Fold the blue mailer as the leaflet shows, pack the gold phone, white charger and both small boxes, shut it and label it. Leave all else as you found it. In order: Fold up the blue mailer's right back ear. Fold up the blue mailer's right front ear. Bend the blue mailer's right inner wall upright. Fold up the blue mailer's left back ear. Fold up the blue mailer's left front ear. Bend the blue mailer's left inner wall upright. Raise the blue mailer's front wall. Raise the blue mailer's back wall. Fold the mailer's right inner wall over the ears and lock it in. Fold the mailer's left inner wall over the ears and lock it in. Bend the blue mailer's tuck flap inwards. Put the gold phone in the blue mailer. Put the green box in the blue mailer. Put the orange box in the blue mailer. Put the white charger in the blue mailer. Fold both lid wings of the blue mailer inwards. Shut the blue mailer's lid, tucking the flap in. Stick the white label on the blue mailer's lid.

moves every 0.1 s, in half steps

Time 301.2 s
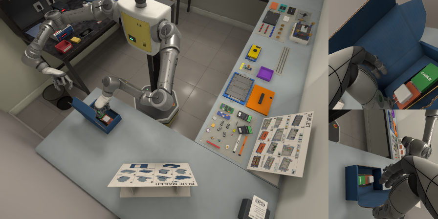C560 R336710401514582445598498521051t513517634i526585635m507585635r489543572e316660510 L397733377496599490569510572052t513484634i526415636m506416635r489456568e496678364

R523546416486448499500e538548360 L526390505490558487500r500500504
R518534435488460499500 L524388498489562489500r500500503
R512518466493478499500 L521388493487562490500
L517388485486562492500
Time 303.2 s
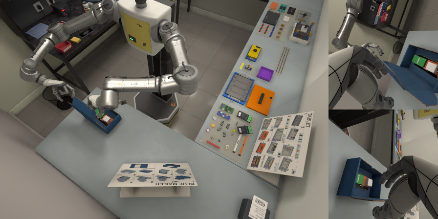C560 R340716390528578444590499544051t513517634i526585635m507585635r489543572e322667488 L406691350458587476556504417051t513483634i525415636m506415635r489456571e523631361

L522564466492562514500e473588486
L523574467492562514500
L525584468492562514500
L524586473493560515500
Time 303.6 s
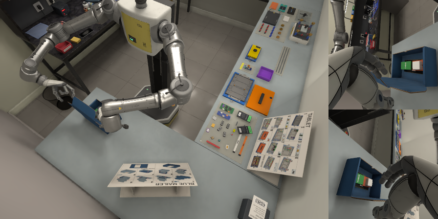C560 R340716390528578444590499544051t513517634i526585635m507585635r489543572e322667488 L410707344442581494515503401051t513483634i525415636m506415635r489456571e519648359

L520576478496550512500e440562499
L515556484497536508500e446542501
L508526493496520502500
hold
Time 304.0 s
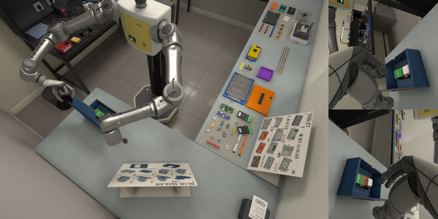C560 R340716390528578444590499544051t513517634i526585635m507585635r489543572e322667488 L412716341437578506493502400051t513483634i525415636m506415635r489456571e511658359

L500498503
hold
hold
hold
hold
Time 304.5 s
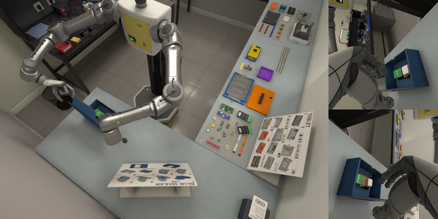C560 R340716390529578444590499544051t513517634i526585635m507585635r489543572e322667488 L412716341438578506493502400051t513483634i525415636m506415635r489456571e510658359

L500498503
hold
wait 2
L500498503e495518503
Le497544508
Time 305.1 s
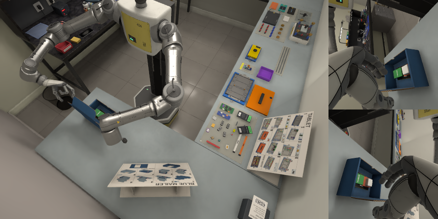C560 R340716390529578444590499544051t513517634i526585635m507585635r489543572e322667488 L412716341438578506493502400051t513483634i525415636m506415635r489456571e510659359

Le494562511
Le487568513
Le485568516
Le481568518
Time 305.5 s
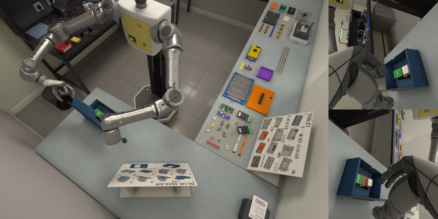C560 R340716390529578444590499544051t513517634i526585635m507585635r489543572e322667488 L412716341438578506493502400051t513483634i525415636m506415635r489456571e510672361

L499498504e477564520
L500498503e475554519
Le479530511
hold
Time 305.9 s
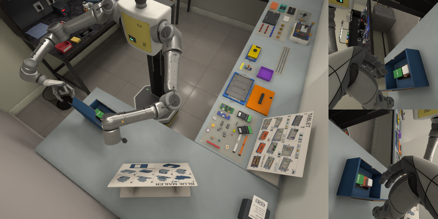C560 R340716390529578444590499544051t513517634i526585635m507585635r489543572e322667488 L412716341438578506493502400051t513483634i525415636m506415635r489456571e508682365

hold
hold
R505508497500498500500t501503500i500496500m500496500 L493506505t501496500i500505500m500504500
R509518489t501505500i500495500m500495500 L487516507t501495500i500506500m500505500
R513528480i500495500m500495500 L478528508t501495500i500506500m500505500
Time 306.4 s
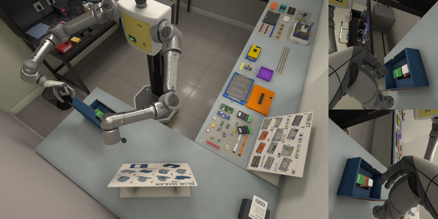C560 R340718389529578445589498545046t513519634i526581636m507581635r489543572e323668486 L411718342438578506493502400045t514480634i525419636m506419635r489456571e506683365

R514532475t501504500i500495500m500495500 L473534505t501495500i500507500m500505500
R514530478t501504500i500495500m500495500 L475532503t501496500i500507500m500505500
R511524486502500501500t501504500i500495500m500495500 L482522504t501496500i500507499m500505500
R509512495t501504500i500495500m500495500 L491510505t501496500i500507499m500505500
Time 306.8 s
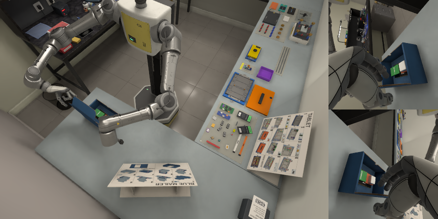C560 R343725384529578445589498545034t514524634i526575636m507575635r489543572e326672481 L406725342438578506493502400032t514475634i525428636m506425635r489456571e501685366

R504502501500502500500t501504500i500495500m500495500 L499502504499498502500t501496500i500506500m500505500
R503498505t501504500i500495500m500495500 L503498505500496500500t501496500m500505500
R504498508500504500500t501504500i500495500m500495500 L505496507500496500500t501495500i500505500m500505500
R505498507500506500500t501504500i500495500m500495500 L504498508500494500500t501495500i500506500m500505500
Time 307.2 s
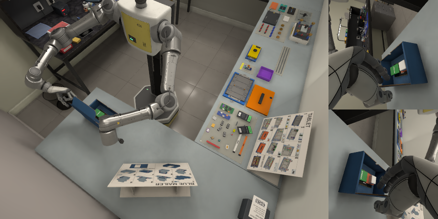C560 R343725384529578445590498544025t515529634i526570636m507570635r489543572e326672482 L405725343438578505495502400022t515471634i526434636m506430635r489456571e502686367

R507498508500508500500t501504500i500494500m500495500 L505498509500492500500t501495500i500506500m500505500
R508496509500510500500t501504500i500494500m500495500 L504498511500490500500t501496500i500506500m500505500
R510496510499512502500t501504500i500494500m500495500 L506496512500490500500t501496500i500506500m500505500
R511498511499512502500t501504500i500494500m500494500 L506498515500488500500t501495500i500505500m500505500
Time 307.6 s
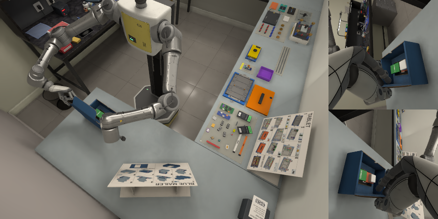C560 R344725385524579443593499537012t516534634i526562636m507563636r489543572e324673486 L406725344438578501501502400009t516465634i526442636m506438636r489456571e506688367

R511498511500512500500t501504501i500494500m500494500 L505498517499486502500t500500499m500505500
R514498511500514500500t500505499i499497499m500497499e492500519 L505498517499486502500t501494498i499504498m500503498
R514498511500516500500t502517494i498493496m499493495r500500497e492498524 L504498518500486500500t502482494i498508496m500507496r500500498
R517498511498518499500t503528488i497490494m499488492e492500524 L502498520500484500500t503470488i497512494m499511493r500500497
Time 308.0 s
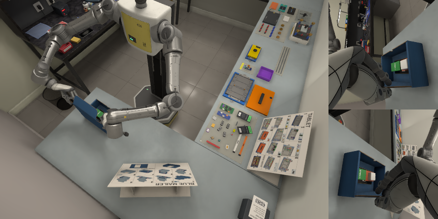C560 R346725387518579441596499528004t516537634i525555634m507560635r489543571e322673492 L407725347438578494511501401002t516463634i525449634m507440635r489456571e512691369

R518496509498518499500t503528488i498490495m499486492r500500497 L501498521500482500500t503470487i497511495m499513493r500500497
R521496509500518500500t502526489i498491496m499485492r500500497 L500498523500482500500t503472488m499513493r500500497
R522496507500518500500t502525489i498490496r500500497 L497498523500482500500t503473489r500500497e521506506
R522498504500522500500t502525489m498487494r500500497 L496498522499476502500t503473488i496512494m499511494r500500497
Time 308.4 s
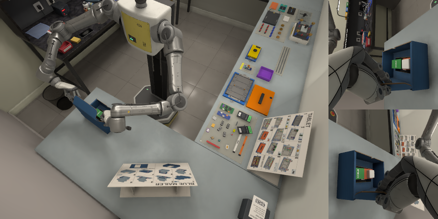C560 R349725389510579440599499516000t517540633i525553633m508557634r489544567e320672499 L407725350440579486524501403000t517460633i526449634m506443634r489456567e518692370

R523496503499528502500t502526489m498489495r500500497 L493498522499470502500t503473488m499509495r500500497
R524496501499534502500t502526489r500501497 L492498524500466500500t503473488r500499497
R524496501497538500500t502526489i496490495r500501497 L492498524500464500500t503472488m500508496r500499497
R524498498498540499500t502526489i496489495m498491495 L490498523499462502500t503472488m500507496
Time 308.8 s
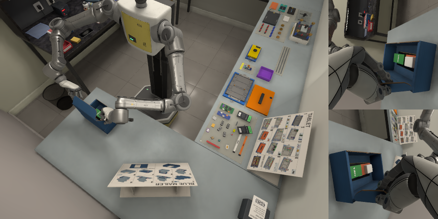C560 R353725389496579439600500493000t517540633i525553634m508555634r489544563e318670505 L406725353445579473546501411000t517461633i528450634m506444633r489456563e524695372

R522498497500540500500t502526489r500501498 L488498521499460502500t503472488r500499498
R522496497498538503500t502525489i498488494 L488498521498460503500t503472488i493512494
R525498497495538503500t502525489i498487494r499501499 L488500521496462502500t503472488r500499499
R528500499492538504500t502525489r499501499 L490502523495462503500t503472488r500499499
